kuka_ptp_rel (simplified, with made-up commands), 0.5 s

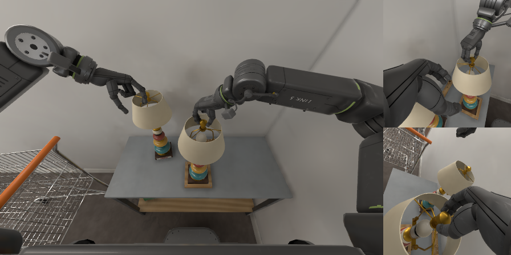R joints 99 44 -87 121 -94 60 -157, 446 -39 487, 0 0 -100, 54 84 0, 21, tips 12 22 104, 20 55 105, 5 55 105, -8 36 47, -18 35 43. L joints 88 66 -63 113 118 -71 17, 430 166 575, -32 -36 -88, -75 67 -1, 47, tips 12 -9 105, 20 -69 105, 5 -69 105, -8 -34 55, -18 -32 50. Torso joints 878. Base. Head 0 48. Camera 133 1 807, 67 0 -74, 0 -100 0

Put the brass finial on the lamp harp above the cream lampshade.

R: PTP_REL {A1 1.16, A2 -0.52, A3 -1.11, A4 2.44, A5 -6.62, A6 2.31, A7 13.33}
R: GRIP(5.6)
L: GRIP(47.3)
